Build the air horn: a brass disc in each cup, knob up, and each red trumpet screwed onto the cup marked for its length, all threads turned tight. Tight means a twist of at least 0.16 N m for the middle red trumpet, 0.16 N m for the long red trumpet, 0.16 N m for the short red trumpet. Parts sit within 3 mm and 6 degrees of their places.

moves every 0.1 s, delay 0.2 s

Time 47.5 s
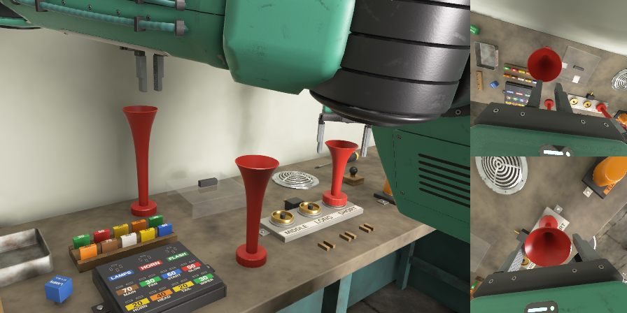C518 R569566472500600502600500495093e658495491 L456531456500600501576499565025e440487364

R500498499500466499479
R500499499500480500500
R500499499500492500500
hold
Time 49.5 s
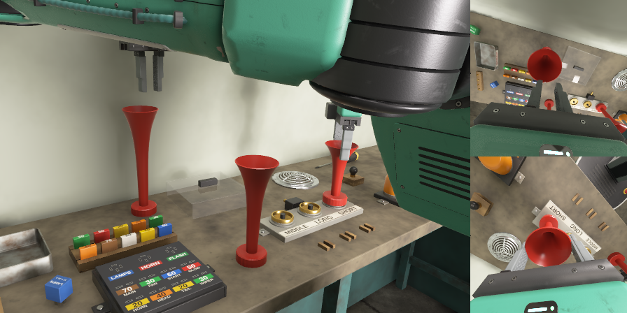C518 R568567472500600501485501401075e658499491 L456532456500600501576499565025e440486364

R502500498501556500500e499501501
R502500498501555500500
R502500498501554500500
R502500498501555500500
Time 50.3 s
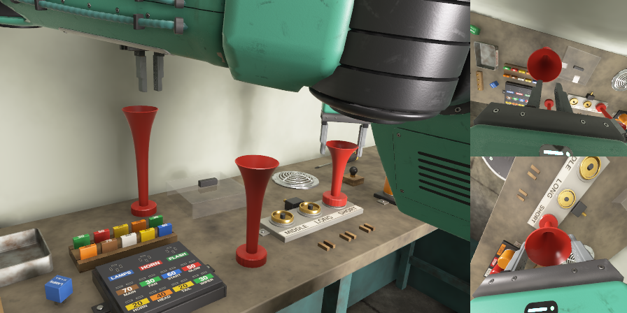C518 R569567472500600502403500523075e659502491 L456531456500600501576499565025e440487364

R501499498501534501518
R500499498501520501500
R500500498501508501500
hold
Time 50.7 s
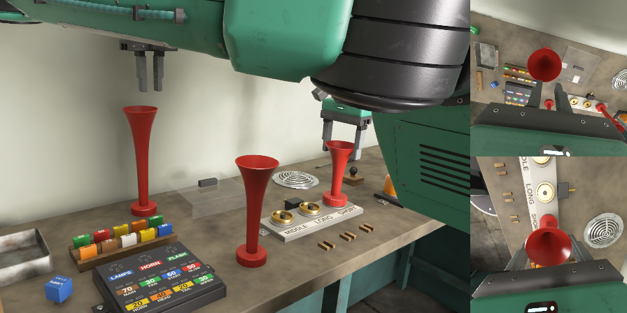C518 R569567472500600501438499578077e659503491 L456532456500600501576499565025e440486364

hold
R500499499500500500500
hold
hold
R501499499
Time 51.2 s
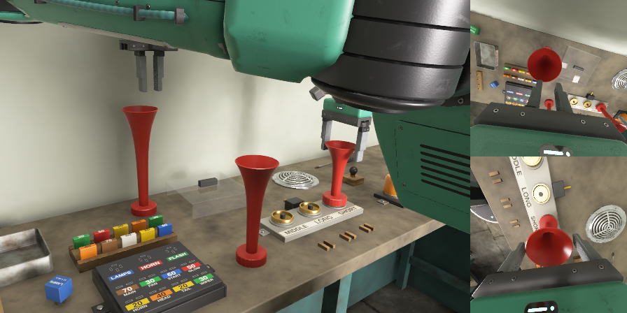C518 R569567472500600502444499583093e659503491 L456531456500600501576499565025e440486364

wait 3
R500499499500477500500e497495501
R500499499500454499500
R500498499501445499500
R500499499500446499500
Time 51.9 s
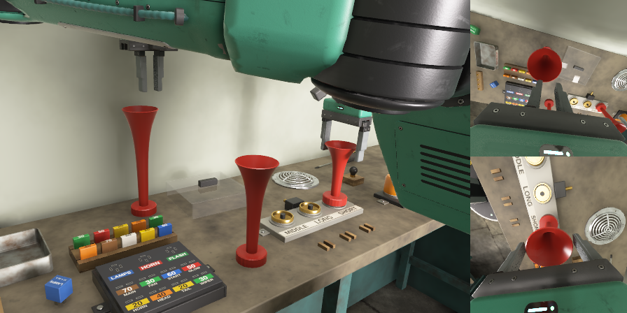C518 R569567472500600501434499575093e659502491 L456531456500600501576499565025e440486364

R501499499500445499500e499496501
R501499499500445499500
R500499499500445499500
R500499499500445499500e498497500
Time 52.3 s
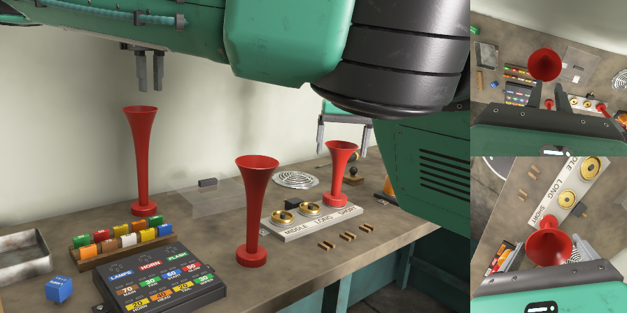C518 R569567472500600502400500502093e658501491 L456531456500600501576499565025e440487364

R501500499500445499500
R500499499500446500500
R500500498500446499500e498498501
R500499499500445499500
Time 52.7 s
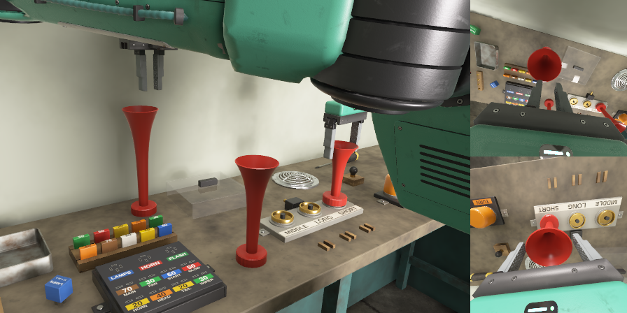C518 R569567472500600502432502427093e658500491 L456531456500600501576499565025e440486364

R500499499500444499500
R501499499500445499500e499496501
R501499499500445499500
R500499499500445499500
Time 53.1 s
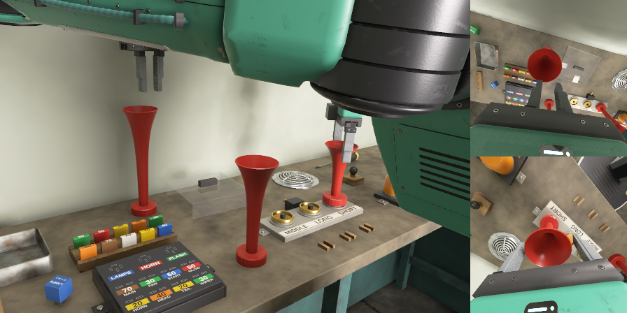C518 R568567472500600502507502400093e658499491 L456531456500600501576499565025e440486364

R500499499500445499500
R500499499500445499500e498497500
R500499499499445499500
R500499499500445499500
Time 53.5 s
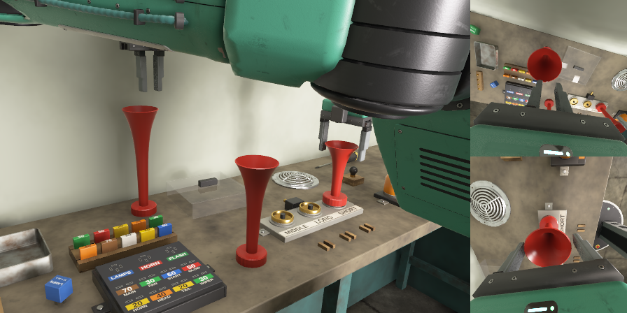C518 R569567472500600502579502438093e658498491 L456531456500600501576499565025e440487364

R501499499500446499500e499497501
R501499499500446499500
R500499499500455499500
R500500499500466499478
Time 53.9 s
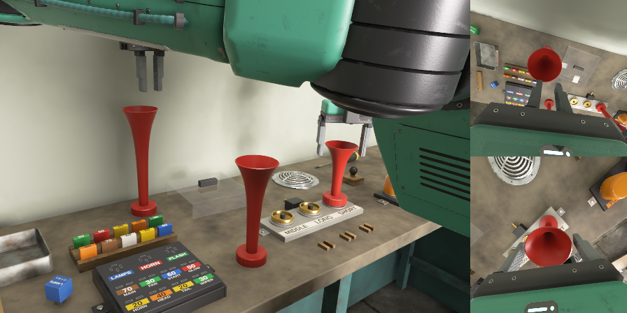C518 R569567472500600502599500516093e658496491 L456531456500600501576499565025e440486364

R500499500500481500500
R501499499500492500500
R501499499500497500500
hold
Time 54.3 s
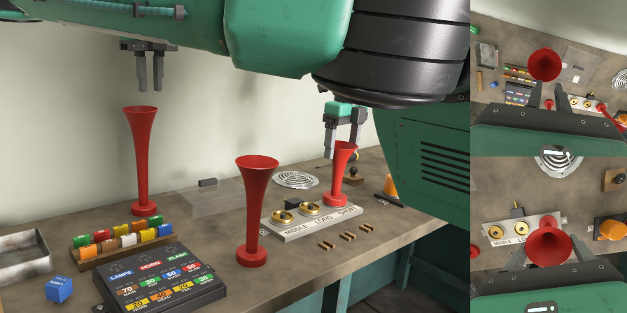C518 R569567472500600502578499563079e658496491 L456532456500600501576499565025e440486364

hold
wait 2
R501499499500522501500
R501499499500543501500
R501499499500550501500
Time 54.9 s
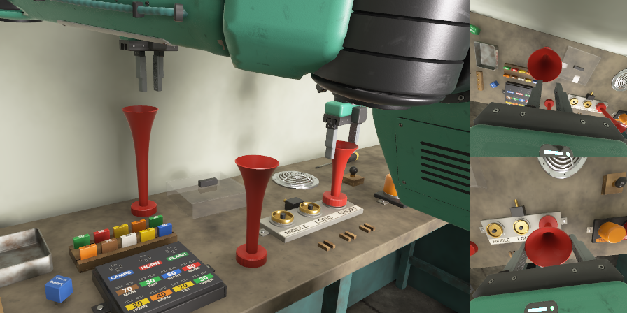C518 R569567472500600502576499565079e658496491 L456531456500600501576499565025e440486364

R501499499500550501500e499500501
R501499499500551502500
R501499499501551502500
R501499499501552502500
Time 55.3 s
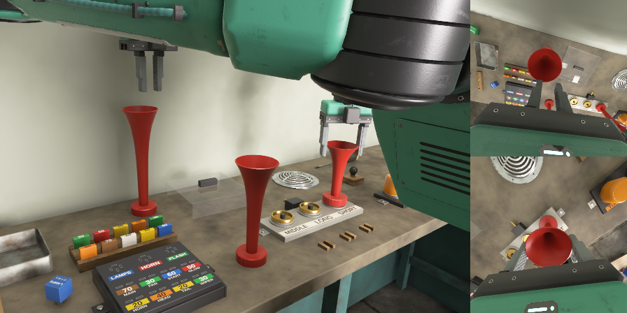C518 R569567472501600502600499501079e657497491 L456531456500600501576499565025e440486364

R501499499501551503500
R501499499501551503500e502502499
R501499499502552502500
R501499499502551502500
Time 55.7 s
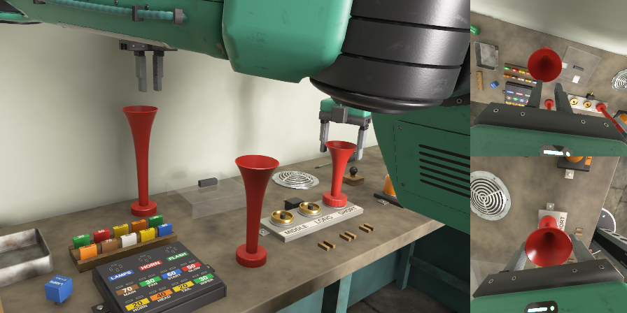C518 R568567472501600501574500433079e657499491 L456531456500600501576499565025e440486364

R501499499502551502500
R502499499502552501500e501502500
R502499499502551501504
R502499499502551500500
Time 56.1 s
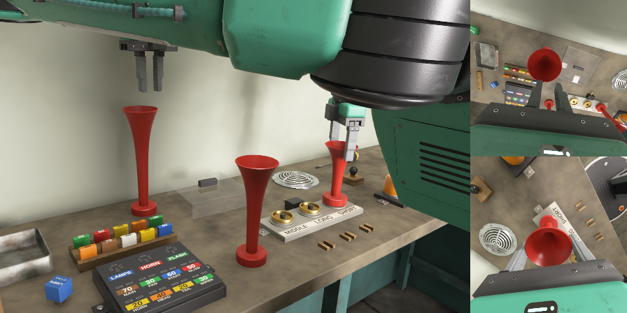C518 R568567472500600500506500400079e658500491 L456532456500600501576499565025e440486364

R502499499502552500500
R502499498502552500500e497503500
R502499498501551500500
R502499498501551500500
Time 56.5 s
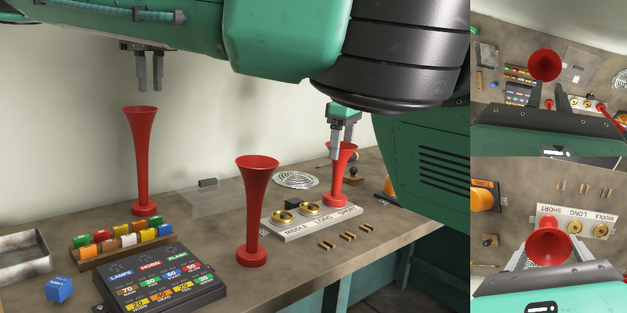C518 R568567472499600501435500424079e659502491 L456531456500600501576499565025e440486364

R502499498500550500500e497503501
R501499498500550500500
R501499497500551500500
R501500497500551501500
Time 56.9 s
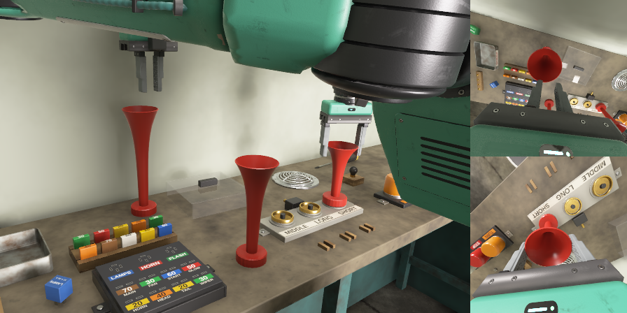C518 R568567472499600502401500489079e659503491 L456532456500600501576499565025e440486364

R501500498500550501500e499501500
R501499498500542501500
R501499498501533501515
R501499498501520501500
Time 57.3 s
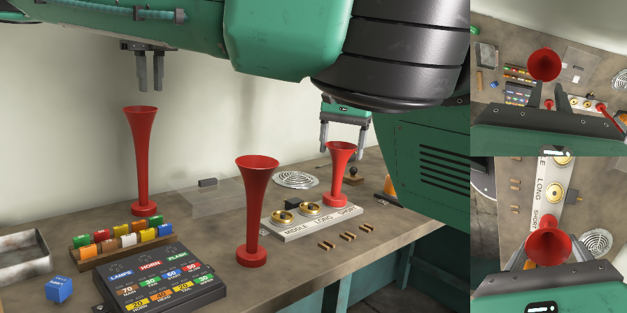C518 R569567472500600502420499560079e659504491 L456531456500600501576499565025e440486364

R500500498501509501500
R500500499500503501500
hold
hold
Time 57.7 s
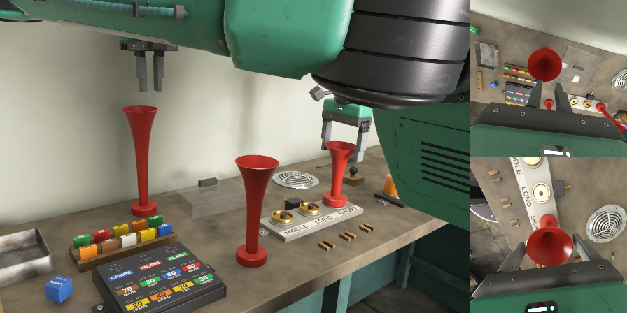C518 R569567472500600502444498583094e659505490 L456531456500600501576499565025e440486364

hold
R500499499500477499500
R500499499500454499500
R500499499500446499500e497496501
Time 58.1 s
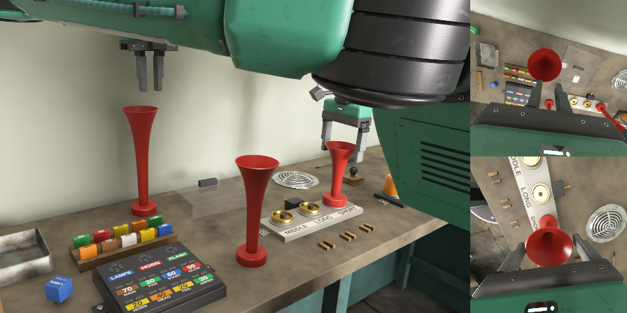C518 R569567472500600502445498583094e659505490 L456531456500600501576499565025e440486364

R501499499500444499500
R500499499500444500500
R500499498500445500500e499495501
R500499499500445499500
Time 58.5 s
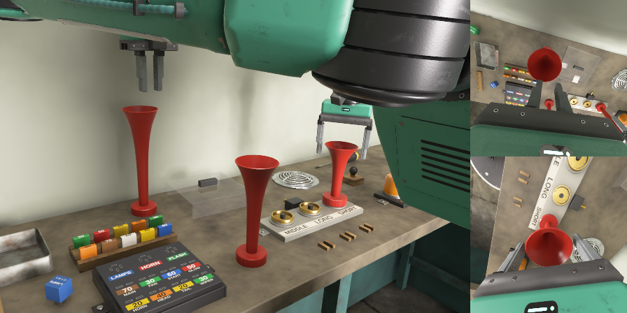C518 R569567472500600502403500523094e659504491 L456531456500600501576499565025e440485364

R500499499500444499500
R501499499500445499500
R501499499500445499500e499494501
R501499499500446499500
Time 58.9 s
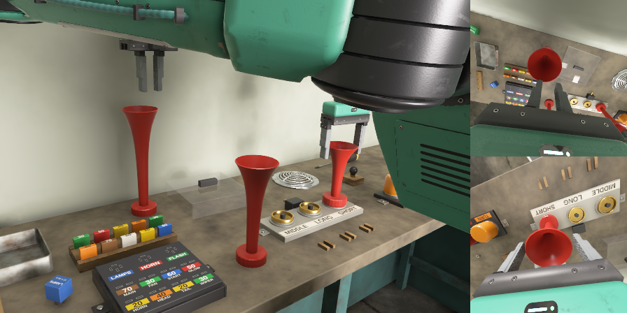C518 R568567472500600502417501444094e658502491 L456531456500600501576499565025e440486364

R500499499500445500500
R500499499500445500500
R500499499500445499500e498497501
R500499499500445499500
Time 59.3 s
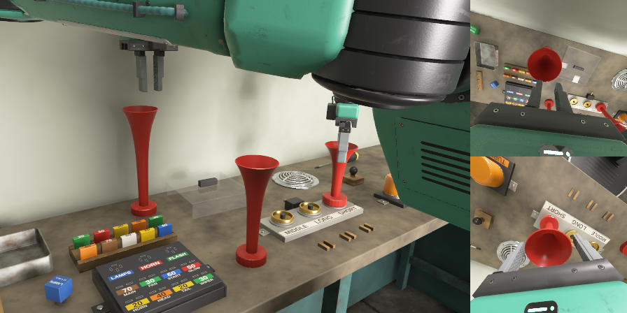C518 R569567472500600502486502401094e658501491 L456531456500600501576499565025e440486364

R500499499500445499500
R501499499500445499500e499494501
R501499499500445499500
R500499499500445499500
